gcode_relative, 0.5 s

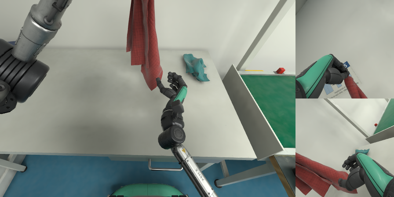R 487 -64 975, 88 47 0, 47 -88 0, 36, tips 15 22 125, 21 72 125, 4 72 125, -13 73 122, -28 75 109. L 589 1 1327, 83 0 -56, -56 0 -83, 0, tips 13 -47 123, 21 -49 125, 3 -51 126, -12 -47 122, -28 -49 110. Base. Head 0 46. Camera 123 0 1314, 62 0 -78, 0 -100 0

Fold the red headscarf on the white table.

T1 G91 G1 X26.7 Y42.0 Z5.8 A0.1 B-0.2 C-6.7 S35.8
